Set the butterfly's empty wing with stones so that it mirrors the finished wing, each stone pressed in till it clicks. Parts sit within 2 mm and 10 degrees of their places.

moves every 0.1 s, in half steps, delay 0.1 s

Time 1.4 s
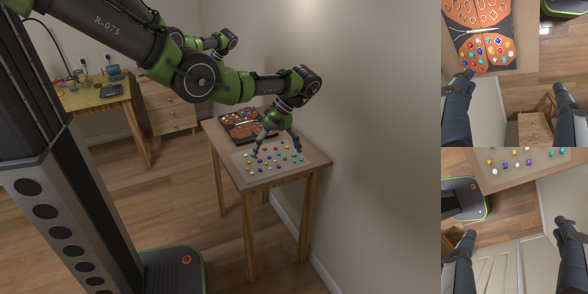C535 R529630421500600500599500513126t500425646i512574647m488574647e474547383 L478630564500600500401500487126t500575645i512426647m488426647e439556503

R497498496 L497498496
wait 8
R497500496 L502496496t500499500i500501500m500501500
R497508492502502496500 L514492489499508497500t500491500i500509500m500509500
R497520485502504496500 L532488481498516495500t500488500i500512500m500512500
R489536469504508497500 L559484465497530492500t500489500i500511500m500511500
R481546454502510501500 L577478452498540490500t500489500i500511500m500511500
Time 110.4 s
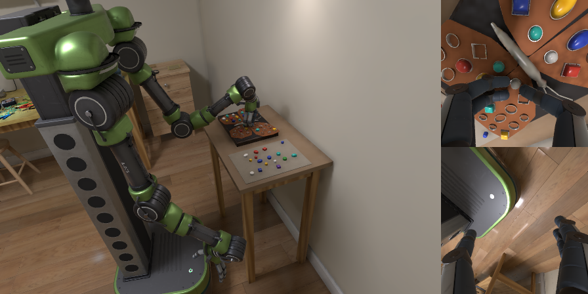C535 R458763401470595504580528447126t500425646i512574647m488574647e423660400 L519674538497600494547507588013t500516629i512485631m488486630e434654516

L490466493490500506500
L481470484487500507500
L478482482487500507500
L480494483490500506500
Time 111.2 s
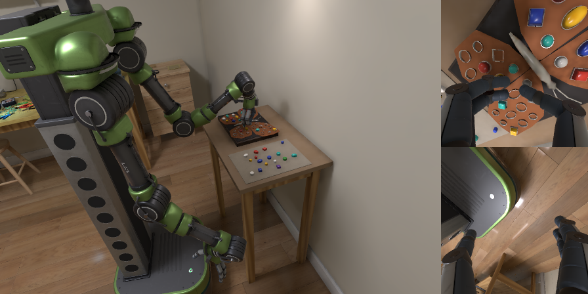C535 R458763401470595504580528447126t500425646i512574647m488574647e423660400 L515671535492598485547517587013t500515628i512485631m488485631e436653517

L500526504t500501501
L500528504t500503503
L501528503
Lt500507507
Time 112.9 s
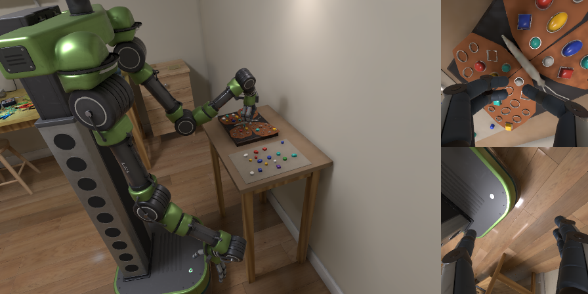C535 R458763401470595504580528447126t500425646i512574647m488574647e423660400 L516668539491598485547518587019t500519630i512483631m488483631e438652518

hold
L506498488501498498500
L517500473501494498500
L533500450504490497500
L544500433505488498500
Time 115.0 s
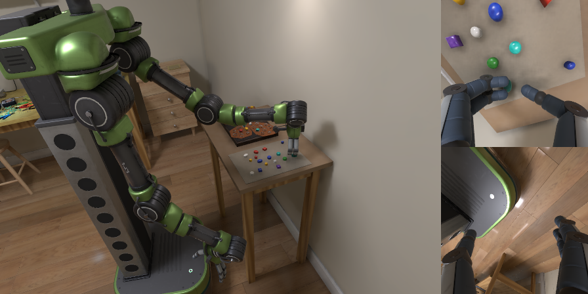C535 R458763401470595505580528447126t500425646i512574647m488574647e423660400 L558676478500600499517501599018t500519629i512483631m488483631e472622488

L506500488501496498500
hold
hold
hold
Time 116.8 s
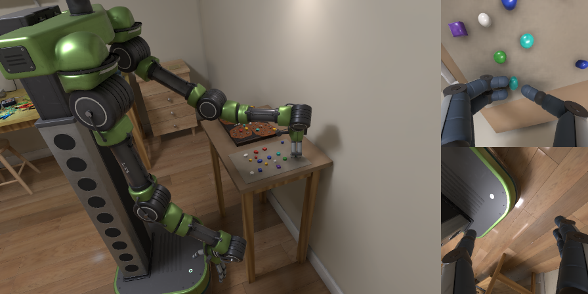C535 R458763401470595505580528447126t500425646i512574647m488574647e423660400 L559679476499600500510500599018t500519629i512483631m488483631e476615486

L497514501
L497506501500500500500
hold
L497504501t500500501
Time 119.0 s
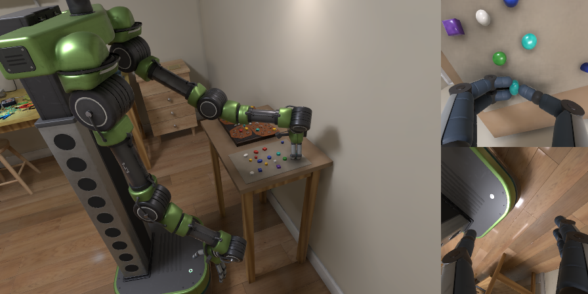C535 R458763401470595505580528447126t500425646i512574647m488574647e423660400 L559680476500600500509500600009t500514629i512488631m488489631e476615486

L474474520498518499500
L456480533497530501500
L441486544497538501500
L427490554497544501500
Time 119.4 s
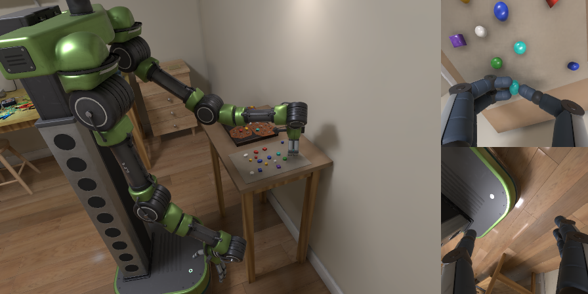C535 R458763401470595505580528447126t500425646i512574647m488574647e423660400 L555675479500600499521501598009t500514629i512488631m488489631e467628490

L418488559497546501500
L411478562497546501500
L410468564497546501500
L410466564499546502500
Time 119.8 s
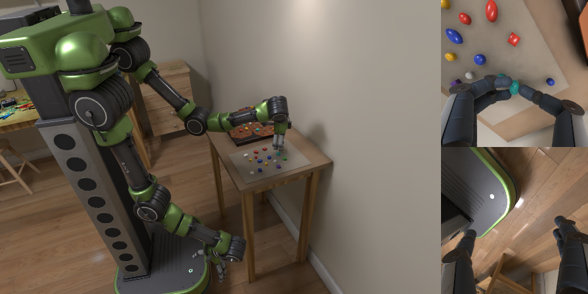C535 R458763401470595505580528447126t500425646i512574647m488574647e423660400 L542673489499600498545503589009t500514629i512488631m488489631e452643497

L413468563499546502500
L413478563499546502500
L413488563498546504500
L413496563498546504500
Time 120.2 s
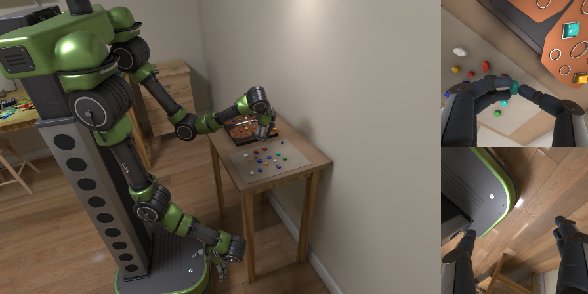C535 R458763401470595505580528447126t500425646i512574647m488574647e423660400 L529669498498600497565503576009t500514629i512488631m488489631e442649502

L413498563498546504500
L418504559499546502500
L425508553499546502500
L437510544499544502500
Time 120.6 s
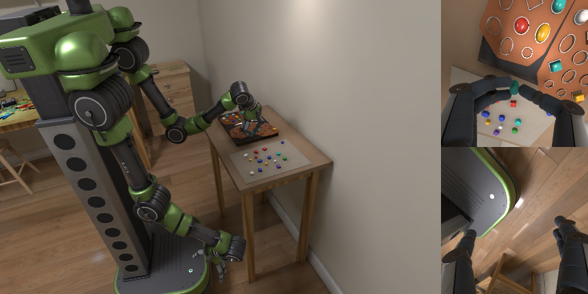C535 R458763401470595505580528447126t500425646i512574647m488574647e423660400 L514669510496600497584505553009t500514629i512488631m488489631e426657509

L450508535499540502500
L465506525499532502500
L477504518499522502500
L486502509499512502500
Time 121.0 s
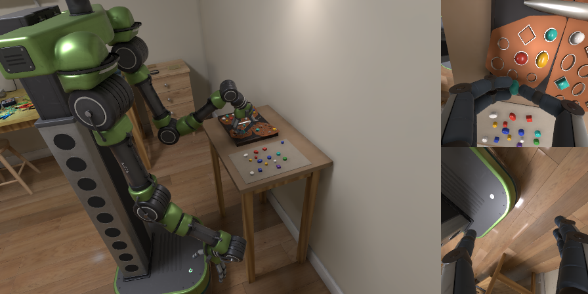C535 R458763401470595505580528447126t500425646i512574647m488574647e423660400 L506670515494600498593506535009t500514629i512488631m488489631e419658511

hold
hold
hold
hold
hold
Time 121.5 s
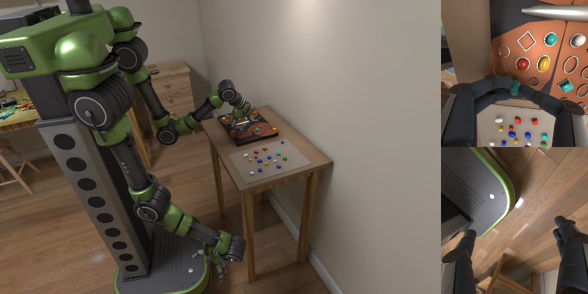C535 R458763401470595504580528447126t500425646i512574647m488574647e423660400 L505671516493600498595507530009t500514629i512488631m488489631e418659511

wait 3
L500500500
L501500498
hold
L498500499
hold
hold
L498504499500504500500
L496510498
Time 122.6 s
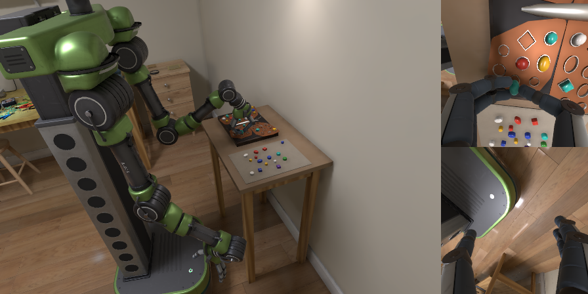C535 R458763401470595504580528447126t500425646i512574647m488574647e423660400 L505671516493600498595507530009t500514629i512488631m488489631e418659511

L496514498500504500500
L496516498
L498512499501502498500
L498510499
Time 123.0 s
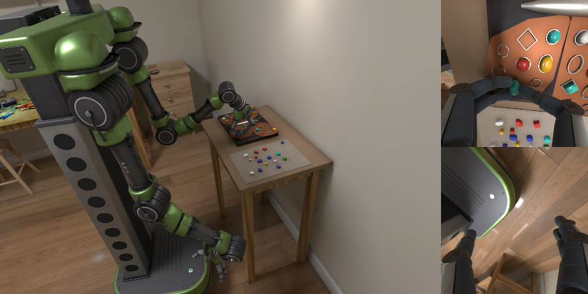C535 R458763401470595504580528447126t500425646i512574647m488574647e423660400 L504673516493600498596507528009t500514629i512488631m488489631e417659511

hold
L499504502m500501499
Lt500499500i500501500
Lt500501500i500499500m500499500
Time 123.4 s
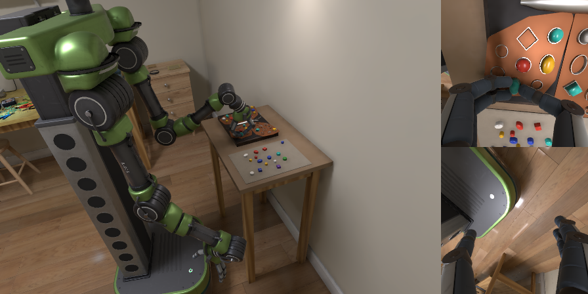C535 R458763401470595504580528447126t500425646i512574647m488574647e423660400 L505674516494600498596507528009t500514629i512488631m488489631e416659511

Lt500502500i500497500m500497500
Lt500504500i500496500m500496500
hold
Lt500501500m500497501
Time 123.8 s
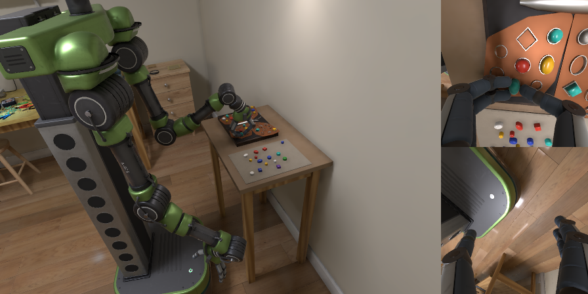C535 R458763401470595504580528447126t500425646i512574647m488574647e423660400 L505674516494600498596507528014t500517629i512486630m488487630e416659511

Li500498501
hold
hold
L498486499498500504500
L496474498499500506500
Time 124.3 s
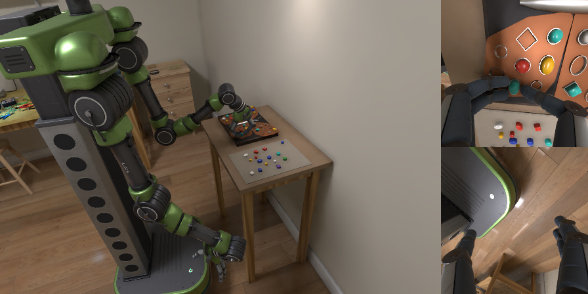C535 R458763401470595504580528447126t500425646i512574647m488574647e423660400 L505675516494600498596507528016t500517629i512484631m488484631e415659511

L487466495496500512500i500499500m500498500
L474470493495500513500m500499500
L471482491495500513500
L474494493496500512500
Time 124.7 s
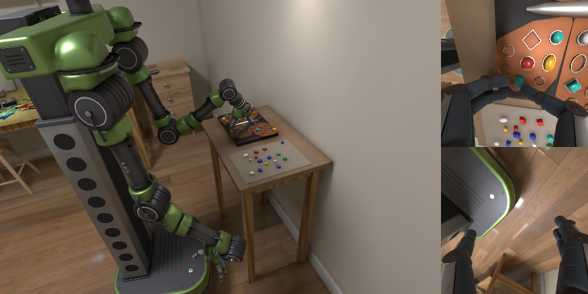C535 R458763401470595504580528447126t500425646i512574647m488574647e423660400 L501670515487599496595514528017t500517629i512483631m488483631e419658512

L484508496
L492516498
L497524501
L500524500
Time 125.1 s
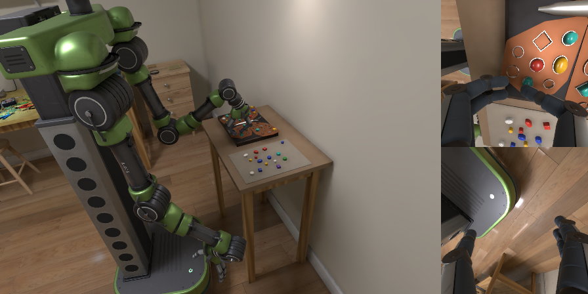C535 R458763401470595504580528447126t500425646i512574647m488574647e423660400 L500671514483598495595517527017t500517629i512483631m488483631e419658511

L502528501t500501501
L502530501t500503503
L501528503t500505505
L497526501t500508507
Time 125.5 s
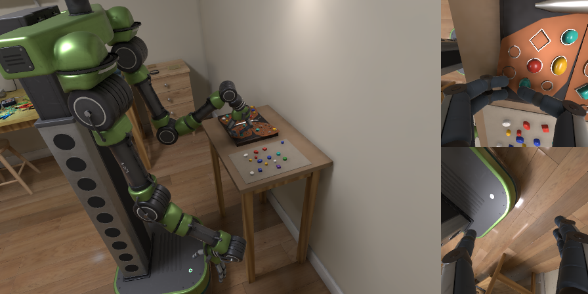C535 R458763401470595505580528447126t500425646i512574647m488574647e423660400 L501673514485599495595516528012t500512624i512483631m488483631e418658512

Lt500510508
L493520501t500513510
L489500499t500514511
L488478498t500516511
L496472503t500517511
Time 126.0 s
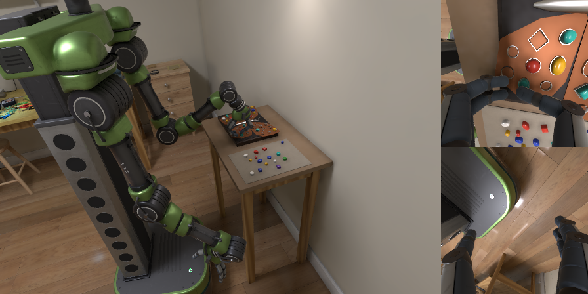C535 R458763401470595505580528447126t500425646i512574647m488574647e423660400 L501672514485599495595516528013t500513627i512483631m488483631e418658511

L512474508t500514508
L520482513
L517492511t500499499
L510494507t500492495
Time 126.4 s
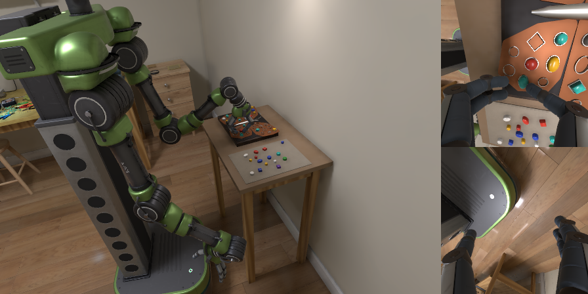C535 R458763401470595504580528447126t500425646i512574647m488574647e423660400 L502669515484599495595517527027t500528636i512483631m488483631e422658512

Lt500491494
Lt500494496
hold
hold
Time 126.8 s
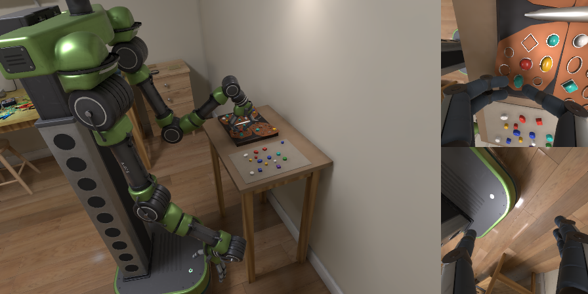C535 R458763401470595504580528447126t500425646i512574647m488574647e423660400 L503668516483598495595517527018t500518630i512483631m488483631e424657512

R500496500 L498496499
R500488500e503488499 L498488499e500488500
R498476499e503476499 L498476499e500476500
R498460499e503460499 L497460501e500460500
R498448499e498452499 L497448501e502450501
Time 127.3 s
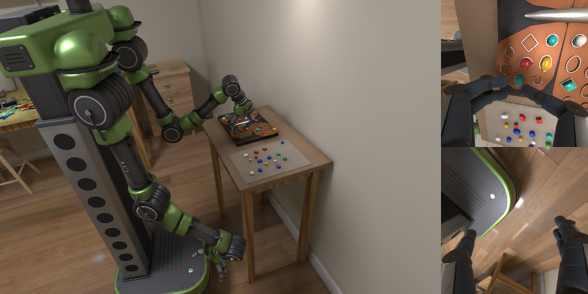C535 R458761401470595505580528447126t500425646i512574647m488574647e423659400 L503667516483598495595517527018t500518630i512483631m488483631e424656512

R499434502e492448503 L497434501e506444501
R499436502e495446502 L498436499e506444501
R499438502e496446500 L500438500e504444500
R500442500e500446500 L498442499e503446499
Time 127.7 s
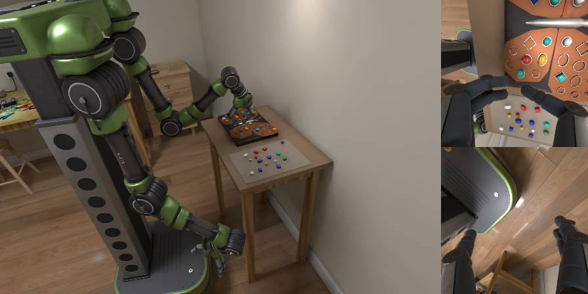C535 R458750401470595504580528447126t500425646i512574647m488574647e421648400 L503656516483598495595517527018t500518630i512483631m488483631e424645512

R500446500e503446499 L500446500e500446500
R498448499e503446499 L497446501e500446500
R498446499e503446499 L497446501e500446500
R498444499e503446499 L497444501e500446500
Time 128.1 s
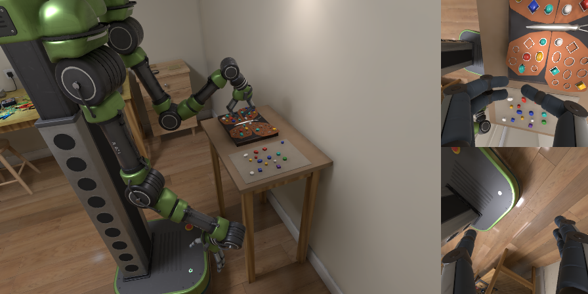C535 R458742401470595504580528447126t500425646i512574647m488574647e421641400 L503648516483598495595517527018t500518630i512483631m488483631e424638512

R500444500e503446499 L498444499e500446500
R500446500e503446499 L498446499e500446500
R500448500e504446500 L498448499e500446500
R498446499e503446499 L497446501e500446500
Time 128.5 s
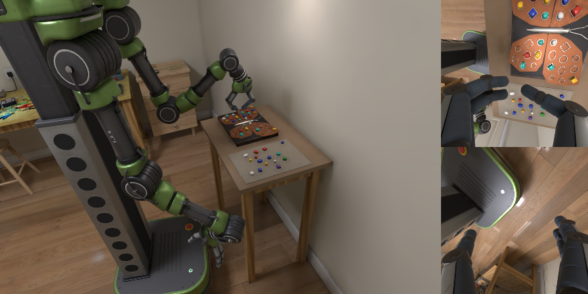C535 R458732401470595504580528447126t500425646i512574647m488574647e421630400 L503638516483598495595517527018t500518630i512483631m488483631e424627512

R498446499e503446499 L497446501e500446500
R497446501e503446499 L497446501e500446500
R499452502e507446499 L497452501e498446499
R499460502e514446498 L500460500e494448499
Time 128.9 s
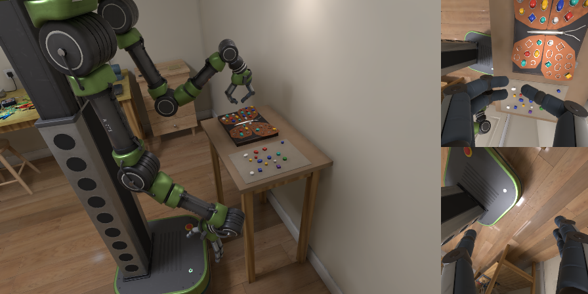C535 R458723401470595505580528447126t500425646i512574647m488574647e421621400 L503629516483598495595517527018t500518630i512483631m488483631e424618512

R500472500e513460498 L500474500e496464500
R498486499 L498486499
hold
hold
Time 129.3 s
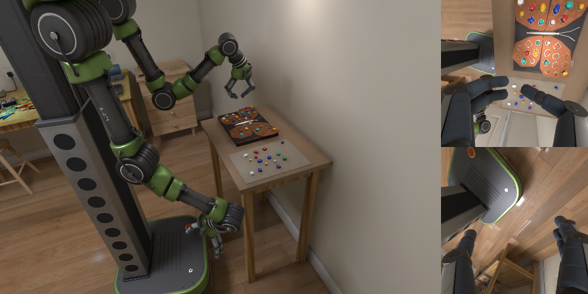C535 R458719401470595504580528447126t500425646i512574647m488574647e423616400 L503625516483598495595517527018t500518630i512483631m488483631e423613512

hold
L500518491501500498500i500501500m500501500
L501542480t500497498i500503498m500503498
L502574465502498496500t500499499i500501499m500501499
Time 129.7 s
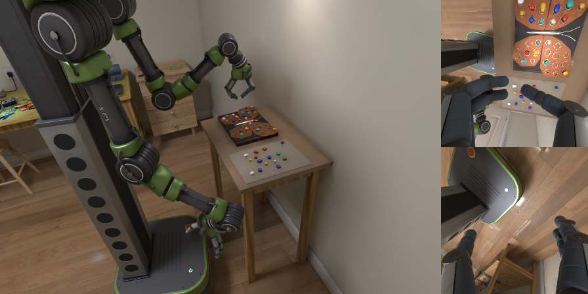C535 R458719401470595504580528447126t500425646i512574647m488574647e423616400 L504628515484599495595517527017t500518629i512484631m488484631e422614512

L506594454501498494500t500496498i500503499m500503499
L507610443502498492500t500493497i500505498m500505498
L509618435502498492500t500492495i500506497m500506497
L509616430502498492500t500502502i500498501m500498501
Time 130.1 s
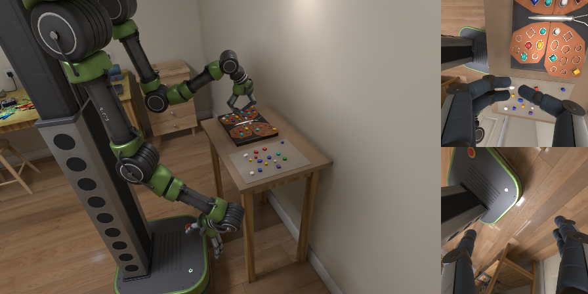C535 R458719401470595504580528447126t500425646i512574647m488574647e423616400 L505642508486599496595514529007t500512627i512488629m488488629e416615510

L509610430502498492500
L509598430502498492500
L507588429502498492500
L507576429502498492500
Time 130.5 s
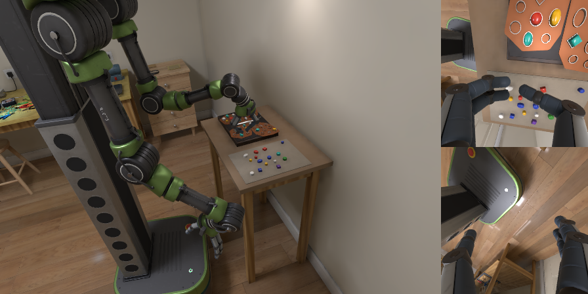C535 R458719401470595504580528447126t500425646i512574647m488574647e423616400 L507660496490599498595510530013t500515629i512485630m488485630e412616509

L510568429502498492500
L510556429502498492500
L510546429502498492500
L509532435500498491500
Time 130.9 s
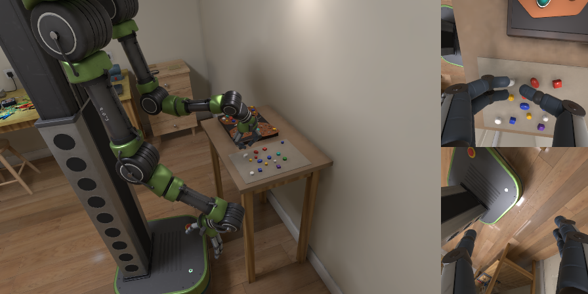C535 R458719401470595504580528447126t500425646i512574647m488574647e423616400 L509673483495600499595505531014t500516629i512485630m488485630e414615506

L508522441499496493500
L505514451501498494500
L505506460501498494500
L503502472
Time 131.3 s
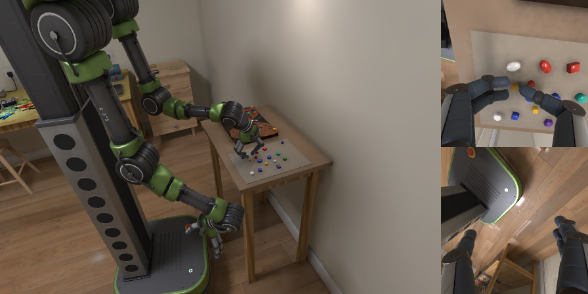C535 R458719401470595505580528447126t500425646i512574647m488574647e423616400 L510676474498600500595502533014t500516629i512485630m488485630e416615504

L500500482500498496500
L500500491
hold
L498500499500500500500
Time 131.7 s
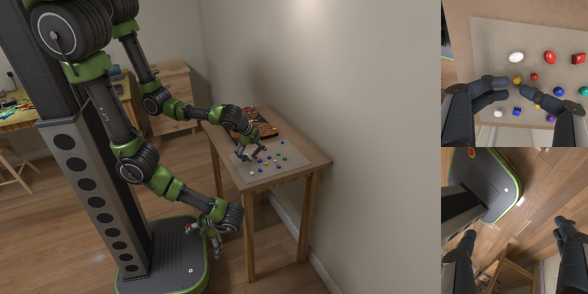C535 R458719401470595505580528447126t500425646i512574647m488574647e423616400 L511676471500600500594500534014t500516629i512485630m488485630e416615503

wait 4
L502506501
L506516501
L506524501
L504524500
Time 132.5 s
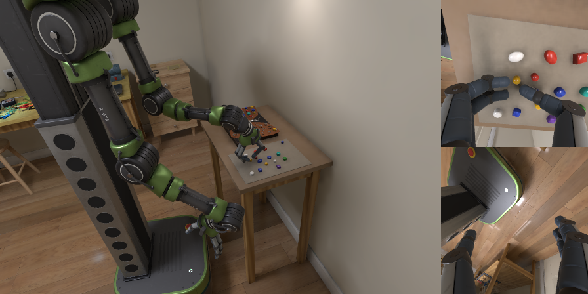C535 R458719401470595505580528447126t500425646i512574647m488574647e423616400 L511677471500600500594500533014t500516629i512485630m488485630e417615503

L500520500
L497514501
L497508501
L497506501
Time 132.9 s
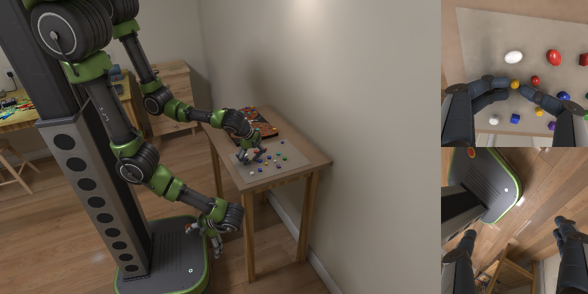C535 R458719401470595505580528447126t500425646i512574647m488574647e423616400 L512681471500600500594500533013t500515629i512485630m488485630e418614502

hold
Lt500497501i500504500m500504500
Lt500496501m500505500
Li500505500
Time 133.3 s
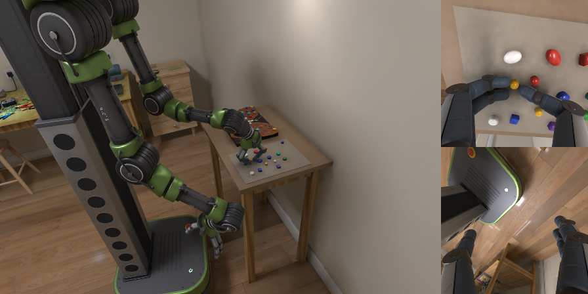C535 R458719401470595505580528447126t500425646i512574647m488574647e423616400 L512681471501600500594499533010t500514629i512487630m488487630e418614502

Lt500499500i500501500m500501500
Lt500501500m500499500
Li500500499
Lt500499500i500502499m500501499
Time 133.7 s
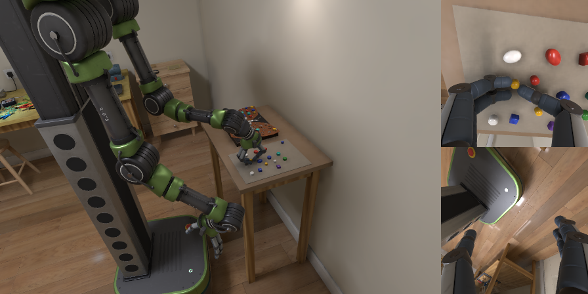C535 R458719401470595505580528447126t500425646i512574647m488574647e423616400 L512681471501600500594499533008t500513628i512488630m488489630e418614502

Lm500501500
hold
Li500501500
hold
L495502502
hold
L495500502
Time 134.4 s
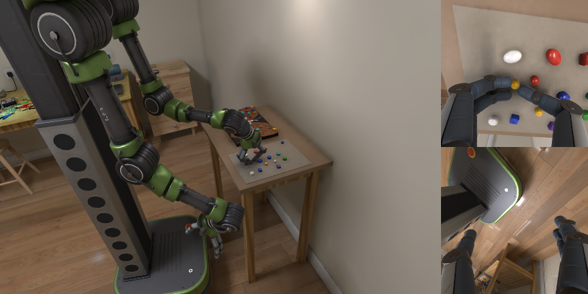C535 R458719401470595505580528447126t500425646i512574647m488574647e423616400 L512681471500600500594500533007t500513628i512488631m488489630e418614502

hold
L495496502
L496492503
L497484501
L500478500
L503474508
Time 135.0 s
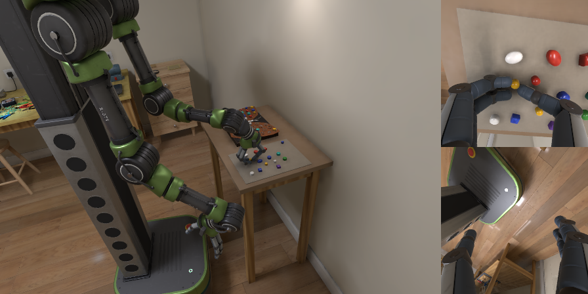C535 R458719401470595505580528447126t500425646i512574647m488574647e423616400 L512680471500600500594500533007t500513629i512488631m488489630e418614502

L507472522
L514476546499498502500
L524484567499496502500
L532482586498494504500
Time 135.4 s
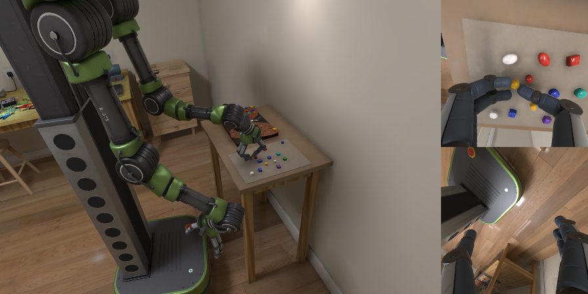C535 R458719401470595505580528447126t500425646i512574647m488574647e423616400 L513676474500600500594500534007t500513629i512488631m488489630e418615503

L538470601
L542460610499496502500
L544462615501496503500
L543472617501494503500
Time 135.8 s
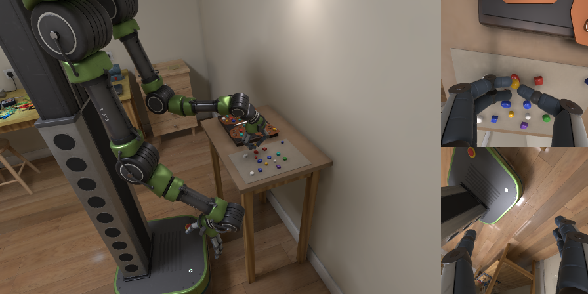C535 R458719401470595505580528447126t500425646i512574647m488574647e423616400 L519672489498600499593502536007t500513629i512488631m488489630e420614506

L543482617
L543492617499496502500
L544496615499496502500
L543500612498494504500
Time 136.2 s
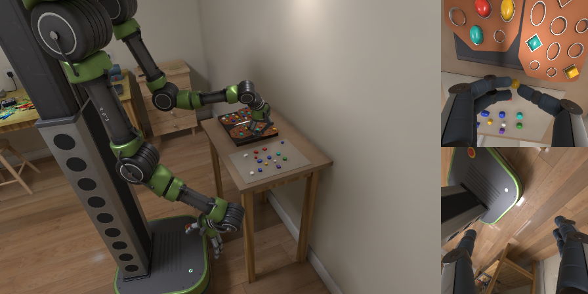C535 R458719401470595505580528447126t500425646i512574647m488574647e423616400 L527668509496600499592504539007t500513629i512488631m488489630e426613509

L540504604
L533508592499496502500
L527510575499496502500
L519508555
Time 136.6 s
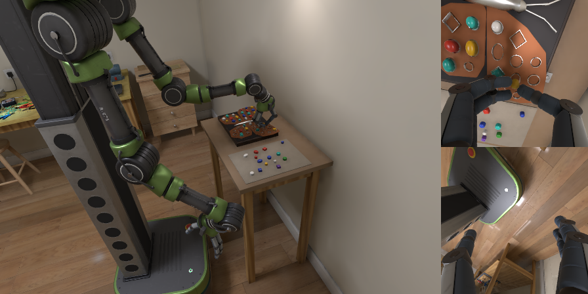C535 R458719401470595504580528447126t500425646i512574647m488574647e423616400 L535670528494600497591506541007t500513629i512488631m488489630e436609515

L512504538500496500500
L505502521
L502500510
hold
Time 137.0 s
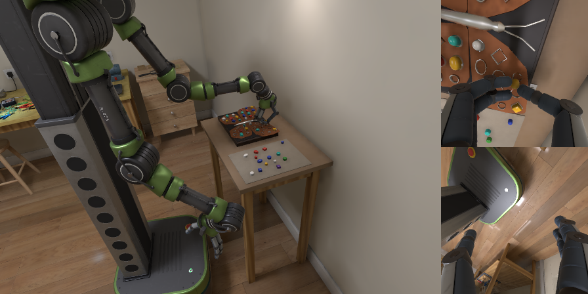C535 R458719401470595504580528447126t500425646i512574647m488574647e423616400 L537671534494600497590507543007t500513629i512488631m488489630e439608517

hold
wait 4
L500504500
L500510500502500501500
L500514500
